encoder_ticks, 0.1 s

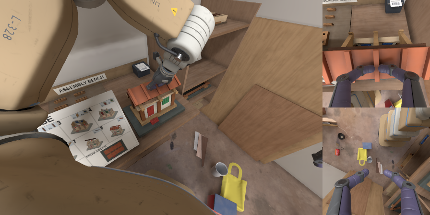R joints 145 45 -112 126 -84 41 76, 293 -297 287, -1 0 -100, 1 100 0, 34, tips 0 -25 146, 0 25 147. L joints 133 -4 -130 97 -74 23 -35, 438 219 226, 25 45 -85, 86 -50 -1, 6, tips 0 12 130, 0 -10 131. Torso joints 536. Base. Head 25 50. Camera 89 30 551, 58 27 -77, 42 -91 0
3695,2557,777,3479,1096,2511,2916,34,0,-25,146,0,25,147,3556,1998,563,3152,1205,2304,1655,6,0,12,130,0,-10,131,536,0,0,2048,2332,2617

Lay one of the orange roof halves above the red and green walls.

3695,2557,777,3480,1096,2511,2917,34,0,-26,146,0,25,147,3531,1992,561,3153,1209,2285,1675,0,0,-3,119,0,14,112,536,0,0,2048,2330,2617
